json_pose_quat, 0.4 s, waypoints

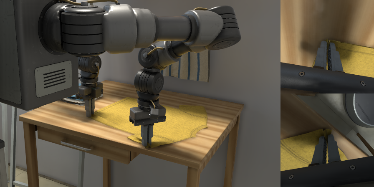R 376 -239 15, 0 1 -100, -86 51 0, 6. L 455 83 14, 1 0 -100, 100 0 1, 5. Base. Camera -522 -806 524, 79 53 -31, 56 -83 3
{"right": {"position": [0.376, -0.239, 0.015], "rotation": [0.001, -0.494, 0.869, 0.003], "gripper": 0.006}, "left": {"position": [0.455, 0.083, 0.014], "rotation": [0.002, 0.707, 0.707, 0.002], "gripper": 0.005}, "base": [0.000, 0.000, 0.000]}

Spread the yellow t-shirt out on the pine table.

{"right": {"position": [0.379, -0.241, 0.012], "rotation": [0.000, -0.494, 0.870, 0.001], "gripper": 0.007}, "left": {"position": [0.458, 0.083, 0.012], "gripper": 0.007}}
